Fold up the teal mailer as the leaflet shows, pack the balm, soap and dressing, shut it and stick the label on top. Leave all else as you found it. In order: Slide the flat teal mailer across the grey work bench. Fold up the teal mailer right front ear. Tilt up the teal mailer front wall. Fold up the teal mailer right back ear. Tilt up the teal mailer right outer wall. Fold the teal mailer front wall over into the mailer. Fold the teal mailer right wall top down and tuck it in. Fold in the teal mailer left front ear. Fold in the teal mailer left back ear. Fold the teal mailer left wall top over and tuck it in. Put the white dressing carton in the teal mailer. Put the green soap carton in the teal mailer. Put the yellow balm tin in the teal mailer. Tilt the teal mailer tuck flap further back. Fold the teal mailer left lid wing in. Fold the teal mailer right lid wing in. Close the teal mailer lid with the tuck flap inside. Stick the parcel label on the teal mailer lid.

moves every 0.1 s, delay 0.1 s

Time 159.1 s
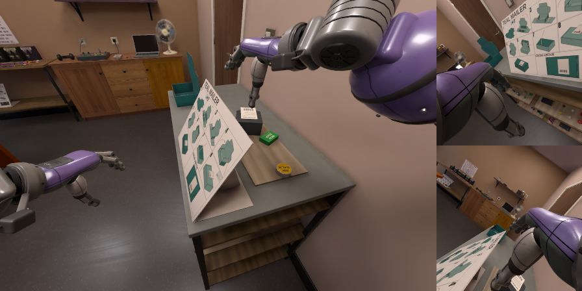C540 R510535351476587544458450576096t515488623i521605624m504606626r488607622e599536294 L428583315507597525473526407079t515500624i521406625m504406625r488405622e376552219 E486540

R508510510497507502500
R517520519494514503500
R521525523493516503500
R520525523493516504500
R520524523493517504500
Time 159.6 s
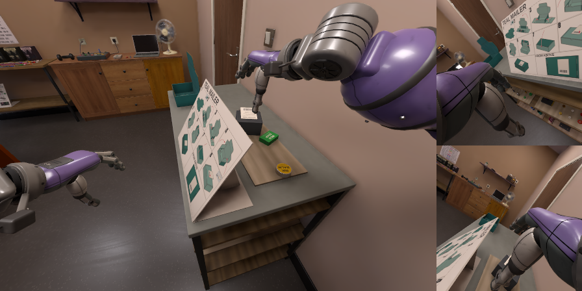C540 R518544360480590540478456587096t515488623i521605624m504606626r488607622e599539294 L428583315507597525473526407079t515500624i521406625m504406625r488405622e375552219 E486540

R521525524493518504500
R521524524493517503500
R520524523493517503500
R520524523494517503500
R521525524493517504500e493505505
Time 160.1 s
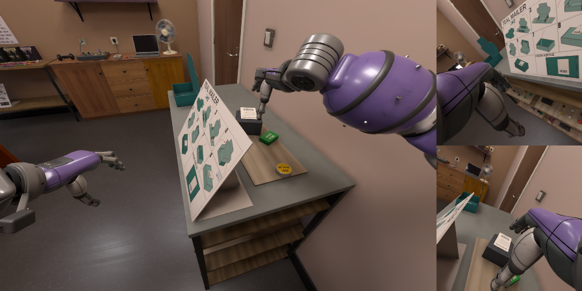C540 R528556371485593534507467594096t515488623i521605624m504606626r488607622e597543296 L428583315507597525473526407079t515500624i521406625m504406625r488405622e375552219 E486540

R521524524493517504500e492504506
R520524523494517503500e491504507
R520525523494516503500e489507508
R521523523493516504500
R521524524493517504500
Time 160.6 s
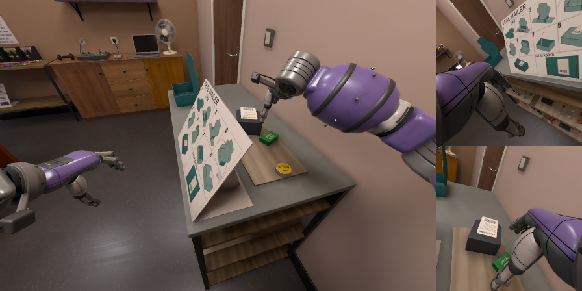C540 R541570385488596524540482590096t515488623i521605624m504606626r488607622e591547300 L428583315507597525473526407079t515500624i521406625m504406625r488405622e376552219 E486540

R520524523493517503500
R521525524493517503500
R521525523494516503500
R520531523494516503500
R517535520495514503500
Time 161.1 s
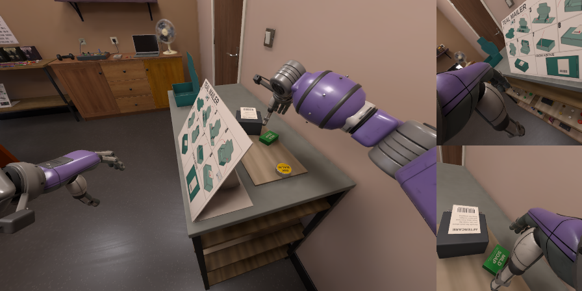C540 R551583396488598516564495577096t515488623i521605624m504606626r488607622e583549305 L428583315507597525473526407079t515500624i521406625m504406625r488405622e376552219 E486540

R511535513497509502500
R506531506499505501500
R502519502e496504500
hold
hold
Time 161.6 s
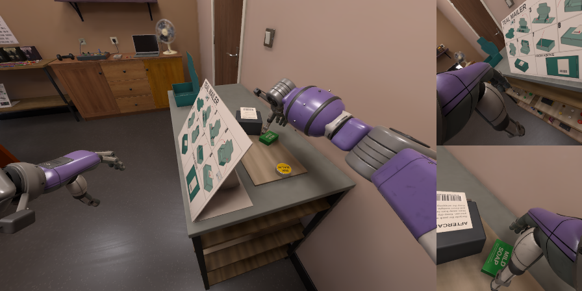C540 R555597400486598514573501568096t515488623i521605624m504606626r488607622e575554307 L428583315507597525473526407079t515500624i521406625m504406625r488405622e375552219 E486540

hold
R499510502
R499521503500501500500t500507502i500497501m500497500r500497500
R498527504500502500500t500513501i500492501m500491499r500491500
R499526503500502500500t500516501i500488501m500488500r500488500
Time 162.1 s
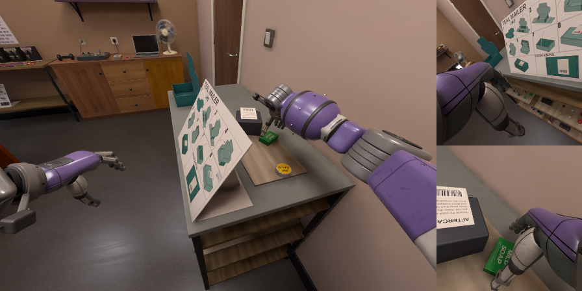C540 R555604401487598514574501567094t515494624i521602625m504603626r488604622e572556308 L428583315507597525473526407079t515500624i521406625m504406625r488405622e376552219 E486540

R499522502i500488500m500489500r500489500
R500519501t500503500i500490500m500489500r500489500
R500511500i500501500m500495500r500496500
Rt500508501i500499501m499501500r500501500
R500502500t500517500i500496500m500501500r500501500
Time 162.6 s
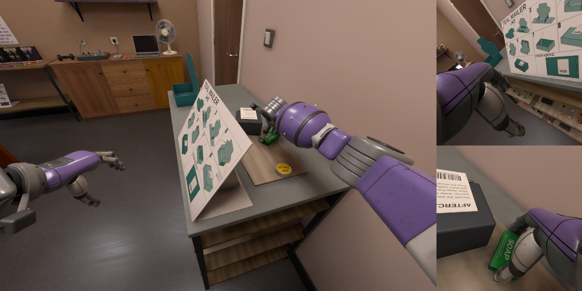C540 R554612402487598514574501567078t515500624i521593626m504593625r488593622e570559308 L428583315507597525473526407079t515500624i521406625m504406625r488405622e376552219 E486540

R500502500t500522499i499491500m500499500
Rm500496500
Ri499490501m500495500r500498500
Rt500518500
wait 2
R501486500
R501470500
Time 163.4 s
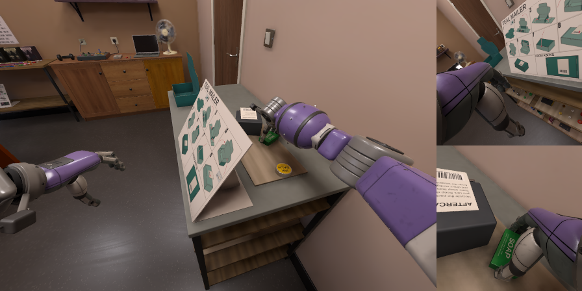C540 R554610402487598514574501567075t515504624i521594625m504594625r487594622e570558308 L428583315507597525473526407079t515500624i521406625m504406625r488405622e376552219 E486540

R500456500e510481503
R498450497501498499500
R494449492502494498500
R489452487502490498500
R485458482503486498500
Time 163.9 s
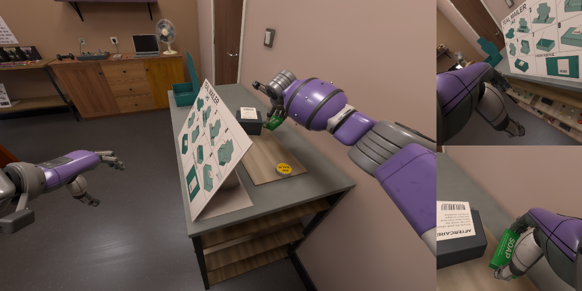C540 R552585399488598516569497572075t515504625i521594625m504594625r487594622e578549307 L428583315507597525473526407079t515500624i521406625m504406625r488405622e376552219 E486540

R482464479504484497500
R481470477505483496500e522491489
R481474476505482496500
R481476476505481497500
R481477476504481497500
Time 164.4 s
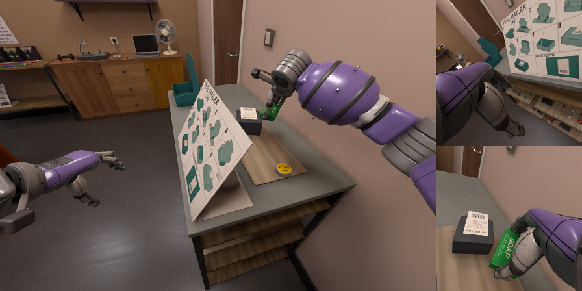C540 R543571388489597520546487588075t515504625i521594625m504594625r487594622e587546303 L428583315507597525473526407079t515500624i521406625m504406625r488405622e376552219 E486540

R481477476505482496500
R480476476505482496500t499518499i500489501r500497500
R481476476505482497500
R481477477504482497500
R481476477505481497500
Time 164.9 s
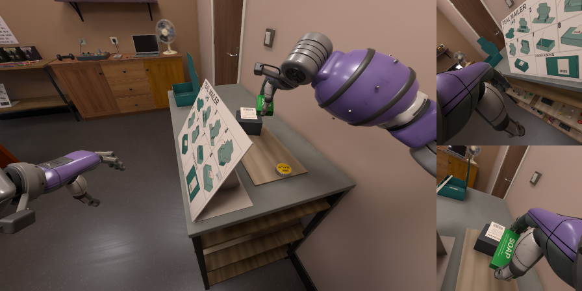C540 R532557374488596526510475596075t515504624i521594626m504594625r487594621e595543298 L428583315507597525473526407079t515500624i521406625m504406625r488405622e376552219 E486540

R482476477505482496500
R482476477505482496500
R481477477504482497500e506490496
R481477477504482497500
R482477477505483496500
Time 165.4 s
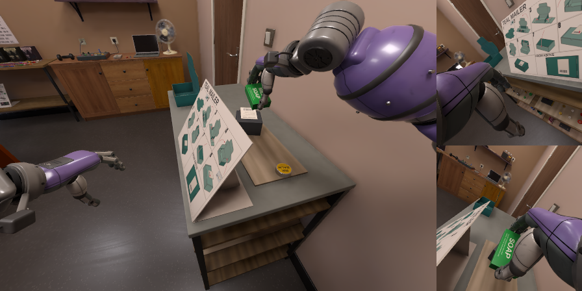C540 R523546363485594530479467592075t515504624i521594626m504594625r487594621e597539296 L428583315507597525473526407079t515500624i521406625m504406625r488405622e376552219 E486540

R481477477505483497500
R483478479504483497500
R489486486503489498500
hold
hold
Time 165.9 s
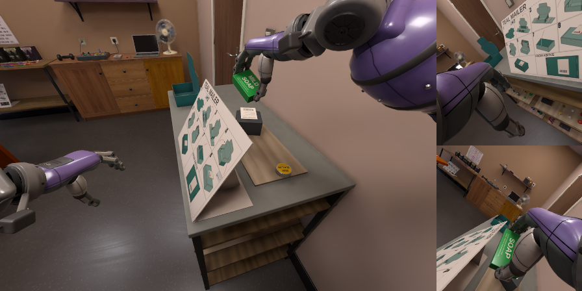C540 R515536354482593533455462581075t515504624i521594626m504594625r487594621e598536296 L428583315507597525473526407079t515500624i521406625m504406625r488405622e376552219 E486540

hold
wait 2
B500502498
B500505495
B500509492
B499513488
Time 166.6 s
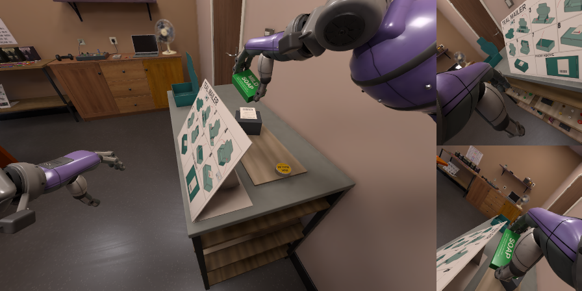C540 R515536354482593533455462581075t515504624i521594626m504594625r487594621e597536295 L428583315507597525473526407079t515500624i521406625m504406625r488405622e375552219 E486540

B499517485
B499520482
B499523479
B499526475
B499529473
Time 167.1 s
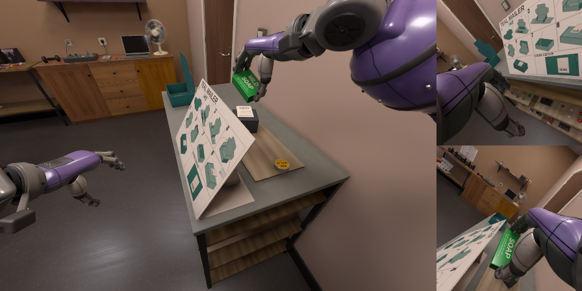C540 R515536354482593533455462581075t515504624i521594626m504594625r487594621e597536294 L428583315507597525473526407079t515500624i521406625m504406625r488405622e374552220 E486540

B499531471
B499533469
B499535466
B499536466
B500538464
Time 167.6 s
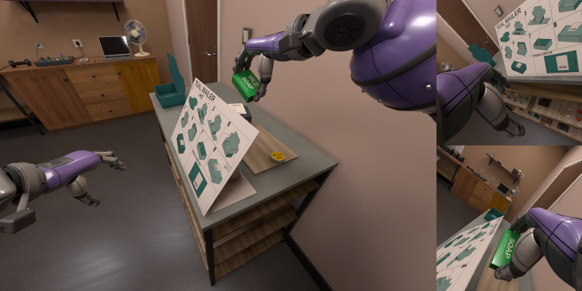C540 R515536354482593533455462581075t515504624i521594626m504594625r487594621e598536296 L428583315507597525473526407079t515500624i521406625m504406625r488405622e376552219 E486540

B500540463
B499540463
B499540463
B499540463
B499539463
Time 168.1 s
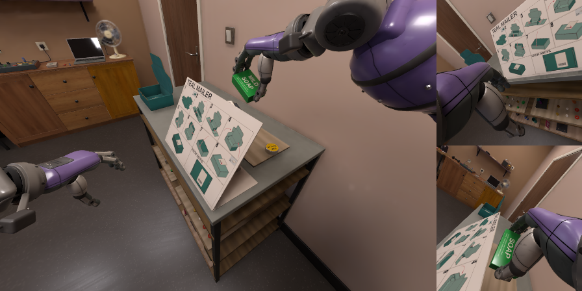C539 R515536354482593533455462581075t515504624i521594626m504594625r487594621e597536294 L428583315507597525473526407079t515500624i521406625m504406625r488405622e374552220 E486540

B499538464
B499536466
B499535467
B499533469
B499531471
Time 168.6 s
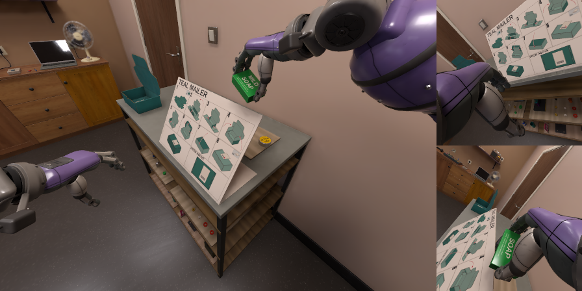C540 R515536354482593533455462581075t515504624i521594626m504594625r487594621e597536294 L428583315507597525473526407079t515500624i521406625m504406625r488405622e374552220 E486540

Rt501518500 B499529473
B499527475
B499523478
B500520481
B500516484
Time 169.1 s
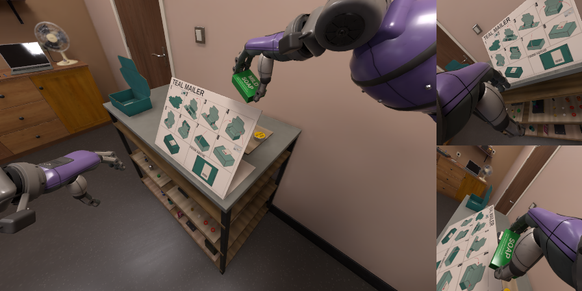C540 R515536354482593533455462581075t515504624i521593626m504594625r487594621e598536296 L428583315507597525473526407079t515500624i521406625m504406625r488405622e376552219 E486540

B499513488
B499509492
B500505495
hold
B501502499
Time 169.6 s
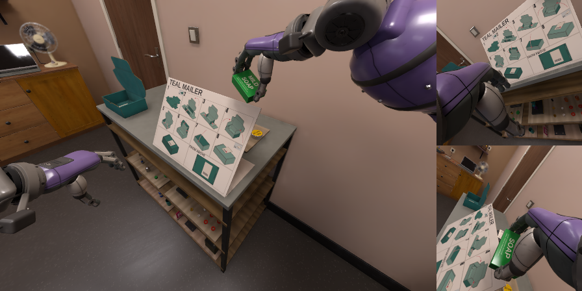C539 R515536354482593533455462581075t515504624i521593626m504594625r487594621e598536296 L428583315507597525473526407079t515500624i521406625m504406625r488405622e376552219 E486540

B503504499
B505506499
B507509498
B509511497
B511513496
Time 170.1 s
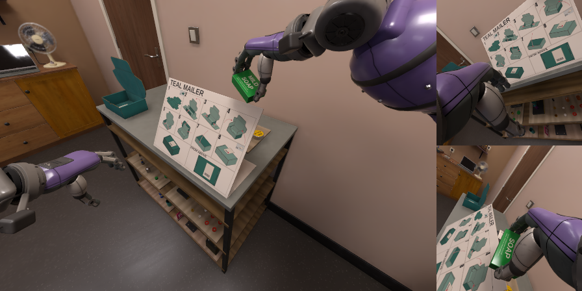C540 R515536354482593533455462581075t515504624i521593626m504594625r487594621e598536296 L428583315507597525473526407079t515500624i521406625m504406625r488405622e375552219 E486540

B513515496
B514518496
B516520495
B518522494
B520523494
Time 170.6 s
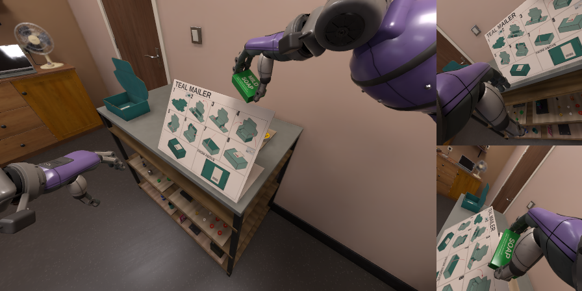C539 R515536354482593533455462581075t515504624i521593626m504594625r487594621e596536296 L428583315507597525473526407079t515500624i521406625m504406625r488405622e374552220 E486540

B521525493
B522527493
B524529492
B526531492
B527532491
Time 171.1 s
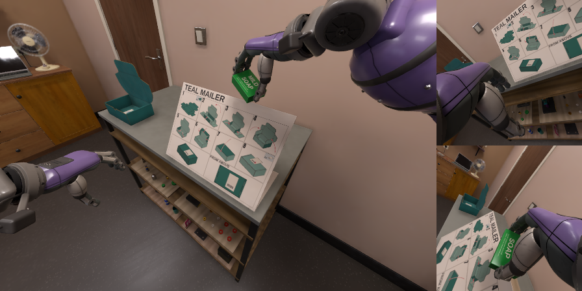C539 R515536354482593533455462581075t515504624i521593626m504594625r487594621e596536297 L428583315507597525473526407079t515500624i521406625m504406625r488405622e373552220 E486540

B528533491
B529534491
Rt499518499r500497501 B530535491
B531538490
B532538490
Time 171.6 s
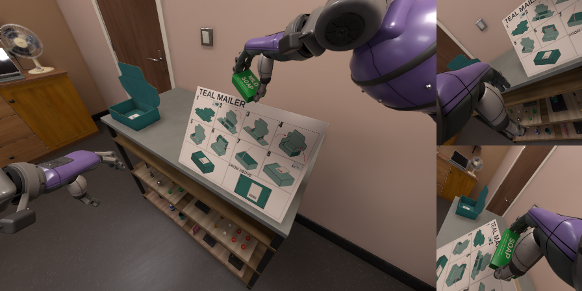C539 R515536354482593533455462581075t515504624i521593626m504594625r487594622e595536297 L428583315507597525473526407079t515500624i521406625m504406625r488405622e373552221 E486540

B532538490
Rr500498500 B533539489
B533540489
B534541489
B534540490
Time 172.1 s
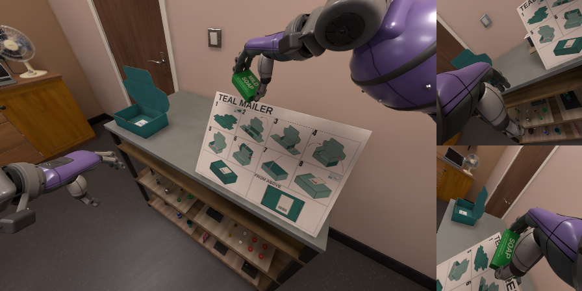C540 R515536354482593533455462581075t514504624i521593626m504594625r487594622e596536297 L428583315507597525473526407079t515500624i521406625m504406625r488405622e373552220 E486540

B535541489
B535541489
B534541489
B534540489
Rt501517500 B534540489
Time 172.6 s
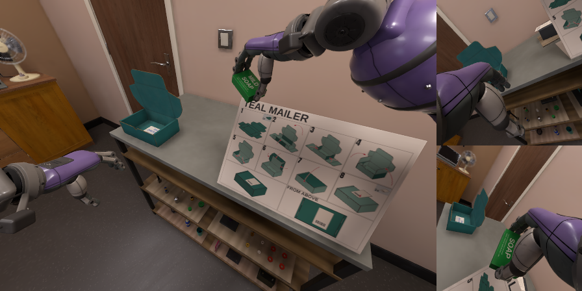C540 R515536354482593533455462581075t514504624i521593626m504594625r487594622e598536296 L428583315507597525473526407079t515500624i521406625m504406625r488405622e376552219 E486540

B533540489
B533540489
B533539490
B533538490
B531537490
